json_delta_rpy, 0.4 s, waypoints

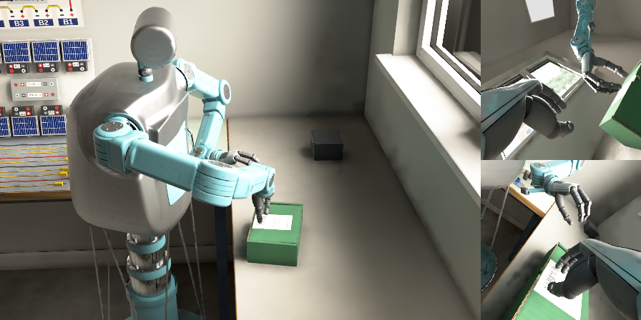R 380 10 901, 0 0 -100, -2 100 0, 31, tips 15 24 124, 21 69 125, 4 70 125. L 333 170 950, 91 -15 -40, -32 36 -88, 30, tips 15 -24 124, 21 -69 126, 4 -69 126. Base. Camera 659 -1433 1898, -20 85 -48, 98 22 -2

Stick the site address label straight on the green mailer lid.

{"right": {"position": {"x": -6.7, "y": -0.2, "z": -13.0}, "rotation": {"roll": 0.0, "pitch": 0.1, "yaw": 0.0}, "thumb": {"thumb_x": 0.1, "thumb_y": -0.1, "thumb_z": 0.0}, "index": {"index_x": 0.3, "index_y": 0.6, "index_z": 0.1}}, "left": {"position": {"x": 0.1, "y": 0.0, "z": -0.2}, "thumb": {"thumb_x": -0.5, "thumb_y": 0.2, "thumb_z": -0.1}, "index": {"index_x": 0.0, "index_y": -0.7, "index_z": 0.4}, "middle": {"middle_x": 0.0, "middle_y": -0.1, "middle_z": 0.0}}, "base": {"forward": 0.1, "left": 0.0, "turn_left": 0.0}}
